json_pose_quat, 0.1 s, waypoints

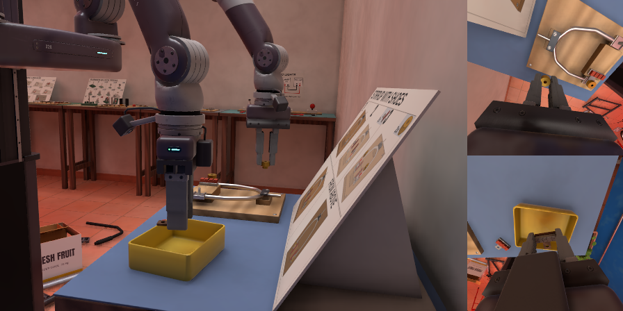R 512 -241 69, 1 0 -100, 28 -96 0, 41. L 551 119 96, -1 0 -100, -95 -33 1, 18. Base. Camera 764 -759 267, -31 93 -18, 95 32 3
{"right": {"position": [0.512, -0.241, 0.069], "rotation": [0.001, 0.990, 0.141, 0.003], "gripper": 0.041}, "left": {"position": [0.551, 0.119, 0.096], "rotation": [0.002, 0.814, -0.580, -0.003], "gripper": 0.018}, "base": [0.000, 0.000, 0.000]}

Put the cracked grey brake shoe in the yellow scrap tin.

{"right": {"position": [0.512, -0.241, 0.049], "rotation": [0.001, 0.990, 0.143, 0.004], "gripper": 0.031}, "left": {"position": [0.552, 0.119, 0.096], "rotation": [0.001, 0.815, -0.580, -0.004], "gripper": 0.000}, "base": [0.001, 0.000, 0.000]}
